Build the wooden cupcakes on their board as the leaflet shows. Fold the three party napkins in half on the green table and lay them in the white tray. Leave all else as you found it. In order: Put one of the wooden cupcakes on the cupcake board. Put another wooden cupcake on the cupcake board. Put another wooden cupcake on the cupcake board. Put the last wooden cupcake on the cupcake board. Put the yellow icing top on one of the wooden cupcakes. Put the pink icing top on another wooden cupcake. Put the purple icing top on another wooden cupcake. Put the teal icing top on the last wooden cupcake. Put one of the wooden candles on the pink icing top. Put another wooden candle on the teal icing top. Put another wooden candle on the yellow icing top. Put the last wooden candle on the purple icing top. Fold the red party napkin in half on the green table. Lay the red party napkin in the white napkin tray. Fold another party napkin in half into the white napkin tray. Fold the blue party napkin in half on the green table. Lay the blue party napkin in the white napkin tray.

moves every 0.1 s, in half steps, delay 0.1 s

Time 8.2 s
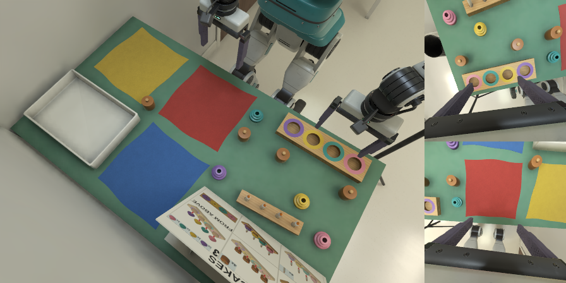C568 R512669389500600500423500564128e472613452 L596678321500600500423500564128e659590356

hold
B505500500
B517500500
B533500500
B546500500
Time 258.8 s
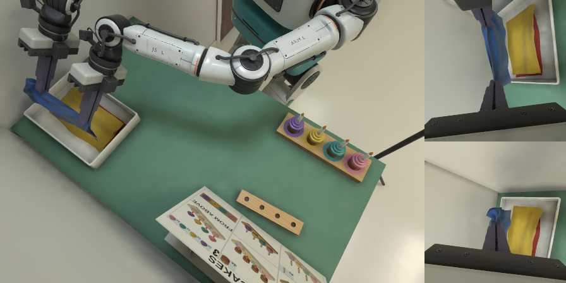C568 R382664352450574454544567560003e445618453 L416663328450573454544567560003e523622340

R473524491 L474524493
R482522494498500501500 L485524494
R492516496 L491516495498498501500
R496510498498502501500 L495510497
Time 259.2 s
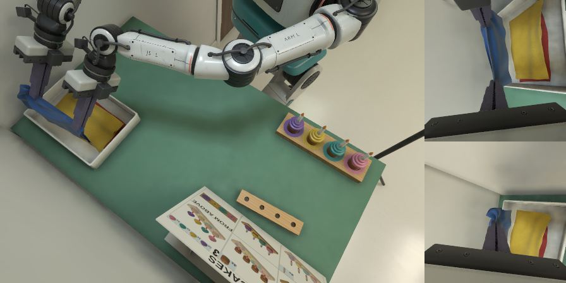C568 R376668351449572452542569559003e446622449 L411668326449572452542569559003e520625346

R497504500 L499506498
hold
hold
hold
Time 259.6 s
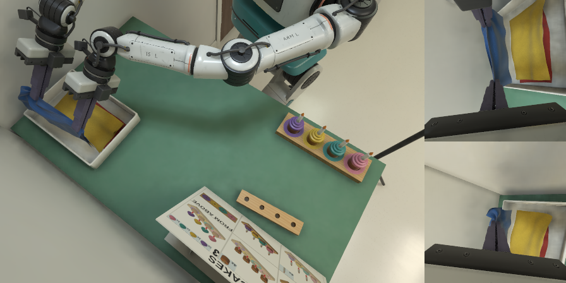C568 R376669350449571452542570558003e446623449 L411669326449571452542569559003e519626347

L500500500
hold
hold
hold
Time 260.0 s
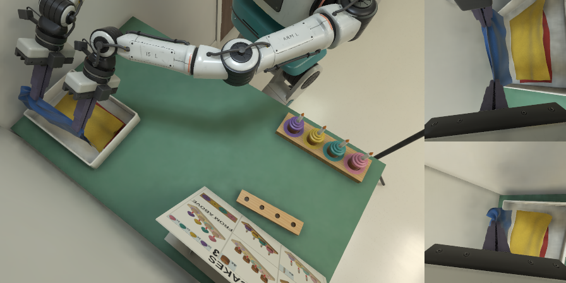C568 R376669350449571452542570558003e446623449 L411669326449571452542569559003e519626347

hold
hold
R500502500 L500502500
R500506500500498500500 L500506500501502502500
R500514500 L500514500
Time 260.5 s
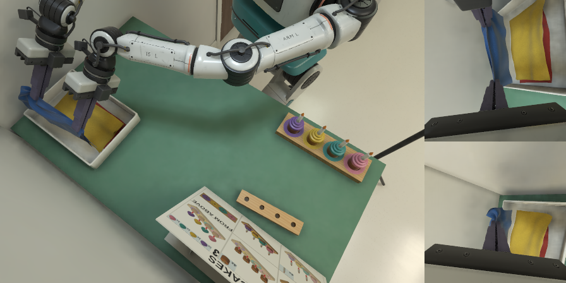C568 R376669350449571452542570558003e446623449 L411669326449571452542569559003e519626347

R500520500 L500520500e502502496
R501526502502500499500 L501526502
R502532503 L502528503502500499500
R506536508503500498500 L507534509503500498500
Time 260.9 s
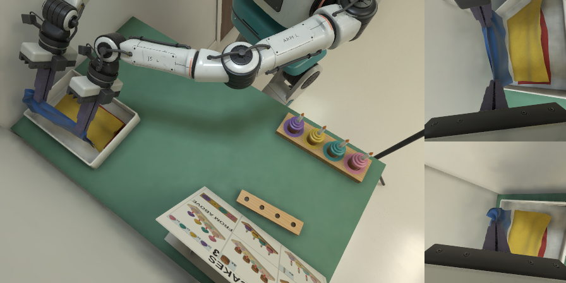C568 R376674351450572452542569559003e446624449 L411675326448571453542569559003e520627346

R511536517506500498500 L511536517505500496500
R516534523508500497500 L516536520506500495500
R517534525506500495500 L518532524506500495500
R518532526508500494500 L518532526508500494500
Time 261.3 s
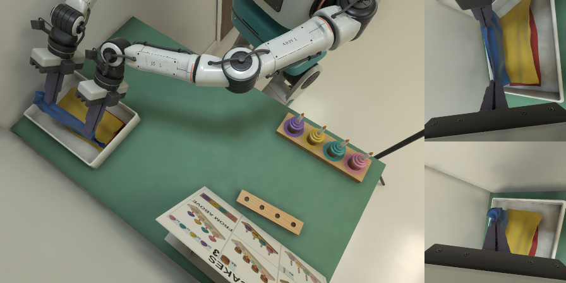C568 R379682354451575455543566562003e445627452 L414682330450575456544566561003e521630345

R518532526508502494500 L518530526509500493500
R518530526508500494500 L520530525509500493500
R518530526509500493500 L520532525508500494500
R519530528509500493500 L518530526508500494500
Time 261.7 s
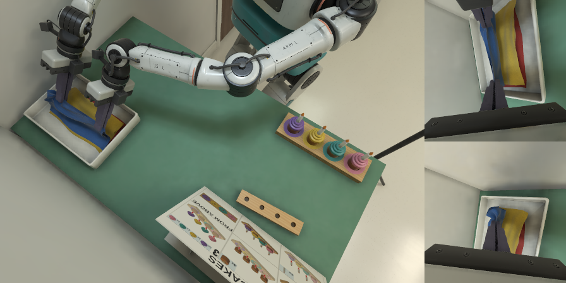C568 R383689360454579460546560566003e444628456 L418689336454580461547559565003e521633344

R518530526509500493500 L518528526509500493500
R517526525508500494500 L517526525508500494500
R514522522506500495500 L516524520506500495500
R512518519508500497500 L514518517506500495500
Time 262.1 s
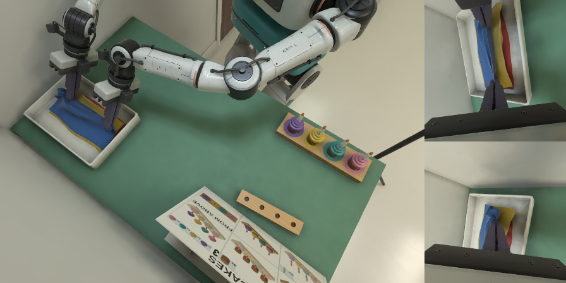C568 R387695366458584465549553569003e443629458 L421695341458584465549553569003e522636344

R510514513506500498500 L511514514505500496500
R506510508503500498500 L507510509503500498500
R503506508 L504506505
hold
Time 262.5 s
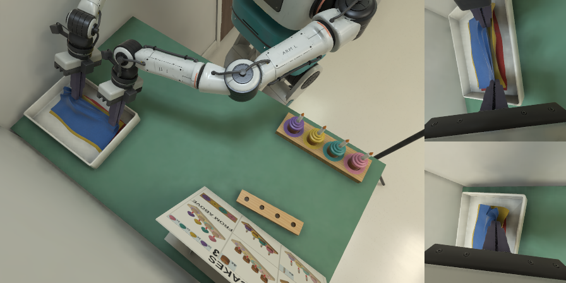C568 R389698368460586467550550571003e443630460 L423698344460586468551550570003e523638343

hold
L500500500
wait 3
R499500498
hold
hold
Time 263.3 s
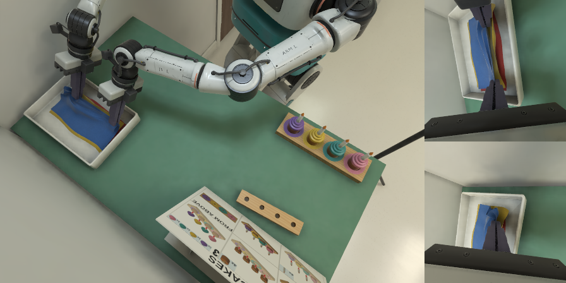C568 R389698368460586467550550571003e443630460 L423698344460586468551550570003e523638344

hold
R502500503 L502500503500498500500
R505500506500502500500 L505500506
R506498508 L505496506
R505496506500500500524 L505494503500500500523
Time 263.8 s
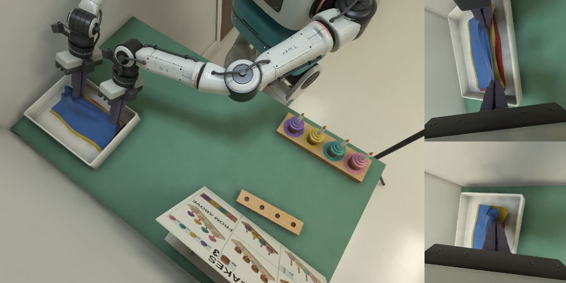C568 R389698369460586468550550570003e442630461 L424698345460586468550550571003e523638344

hold
R500498500
hold
hold
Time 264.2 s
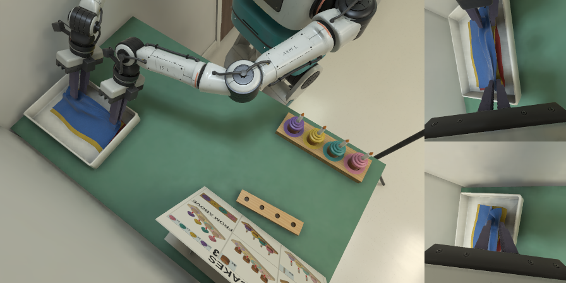C568 R390697370460586468550550570027e442630462 L425697345460586468550550571019e523638343

hold
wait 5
R503496500 L501496502
R505490503 L505490503
R509480505502500499500 L509480505502500499500
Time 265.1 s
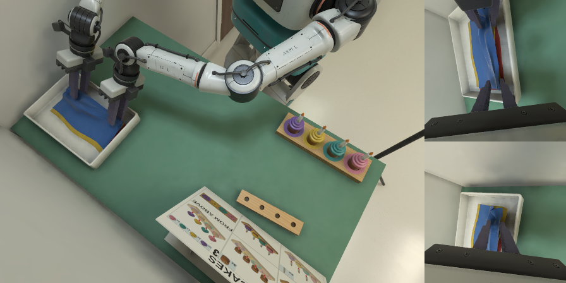C568 R390697370460586468550550571027e442629462 L425697345460586468550550571026e523638343

R513472507503500498500 L513472507503500498500e501478489
R520462510505500496500 L520462510505500496500
R527454512508500497500 L527454509506500495500
R536446507509500495500 L536446507508500494500
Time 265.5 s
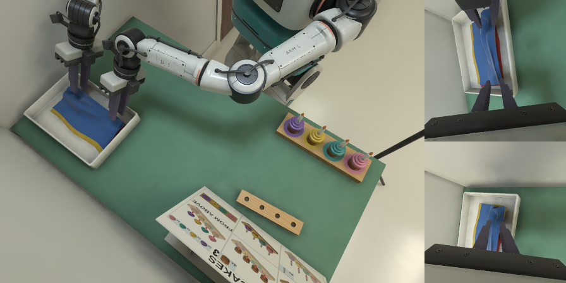C568 R394690372462587470551547572027e442626464 L428690347461587470551547572026e524634340

R542444505511500491500 L543444507511500491500
R555452505511502489500 L554454504511500491500
R565466505510502490540 L561464503510502490540
R569476507509502493540 L565476502510502490540
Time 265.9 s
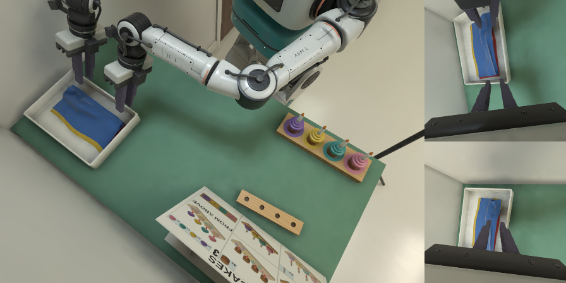C568 R404679373467591477554539575027e442619463 L439679348466591477554539575026e528629333

R570480509509504493540 L566482504510502490540
R570486509508504491540e504478492 L568486503507504489534
R571488510507504489532 L568488503505504491500
R573490509507504489500 L568490505505504491500
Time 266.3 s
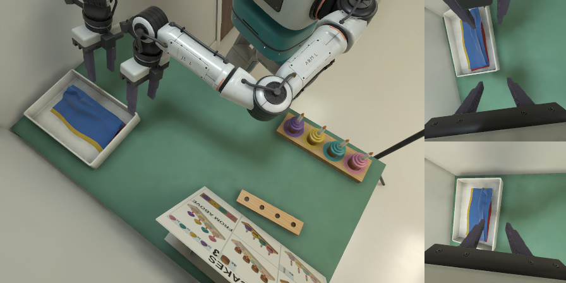C568 R420675375472594483558531575067e443615461 L454674349472594483558531575070e535629325

R572490507505504491500 L566494507507504489500
R563492509505504494500 L559494504507504492500
R556494510505504494500 L554494504505504494500
R546494507503502495500 L542496502502502493500e519492485
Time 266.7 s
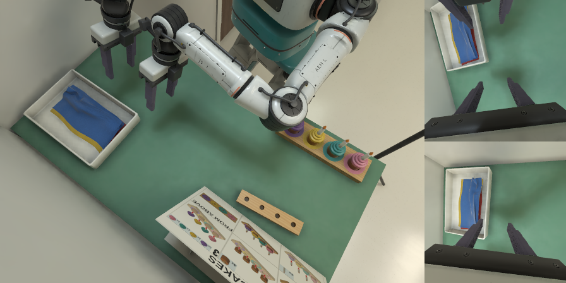C568 R433673377476596487562525575071e443612460 L466673350476596488561525575070e543630319

R536496504503502495500 L532498503502502493500
R522498503 L522496503
R514498502500500497500 L513498500
L506500501502500499500
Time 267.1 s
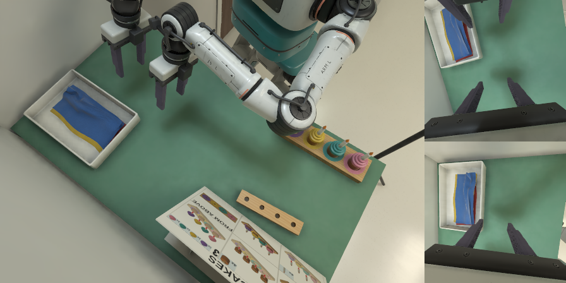C568 R441672378479597490564521574071e444612459 L474672351479597490563522574070e546629316

hold
hold
hold
R494500499500500500460
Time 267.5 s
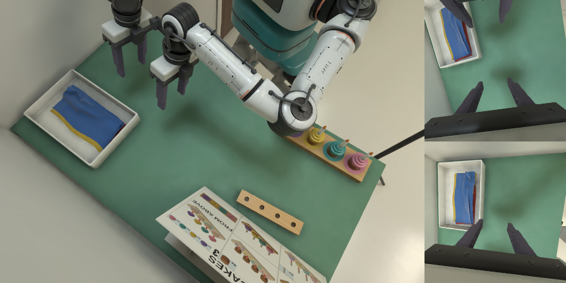C568 R442672378480597490564521574071e444612459 L474672351480597490564521574070e547629316

R483500498500500500460
R468500497500500503460
R455500497498498504500
R439502497497498505460
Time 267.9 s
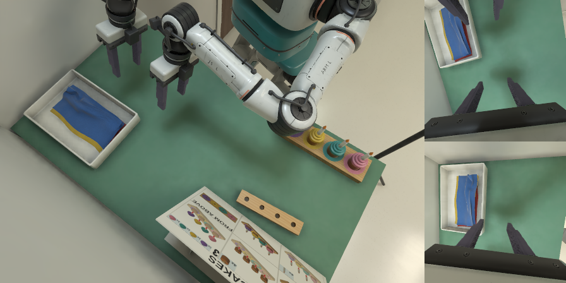C568 R438672378479597490564521574068e444612459 L474672351480597490564521574070e547629316

R426502497497498505460
R419502494497498505470
R418504496497498505500
R418508496497496505500
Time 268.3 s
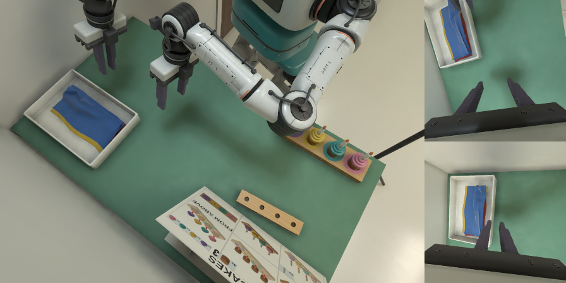C568 R421672377476596487561525575012e443613460 L474672351480597490564521574070e547629316

R418510496495496506500
R418512493495498506500
R421516493495498506500
R424524493495498506500
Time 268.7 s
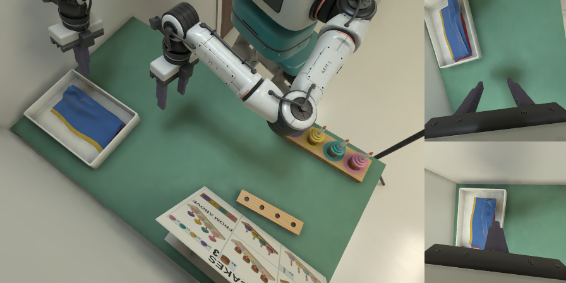C568 R403675376473595484559530575000e443616459 L474672351480597490564521574070e547629316

R425530495495498506500
R432540495497498505500
R442546494497498505500
R459548496497498505500
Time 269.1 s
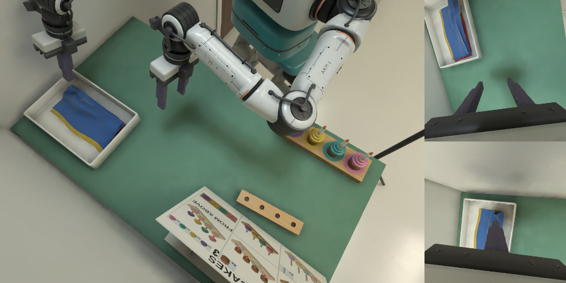C568 R387682375470593480556534575000e444621454 L474672351480597490564521574070e547629316

R475542497497498505500
R486530495498498504500
R495520497
R499508498
